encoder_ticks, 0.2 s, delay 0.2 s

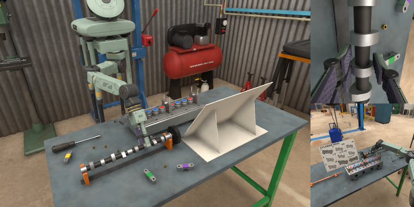R joints 49 99 -93 67 -93 56 112, 988 -173 66, 60 -1 -80, 80 0 60, 31. Torso joints 600. Base. Camera 1648 -494 652, -77 44 -47, 51 86 -3
2606,3176,985,2805,987,2680,3318,31,600,0,0,2048

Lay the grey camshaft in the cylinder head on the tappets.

2608,3198,1002,2804,1003,2702,3312,19,600,0,0,2048
